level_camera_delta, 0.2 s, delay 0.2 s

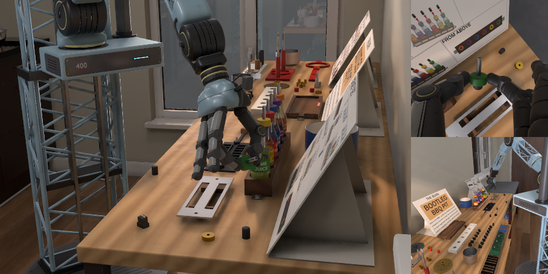R 67 424 1205, 29 85 -44, -81 -3 -59, 27, tips 0 -28 175, 30 100 175, 0 22 177, -30 103 173. Base. Camera 546, -1 30 96, 100 3 0

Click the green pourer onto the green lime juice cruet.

R503491510491481490486t500508498i500500500m500489496r500505497 B500500500
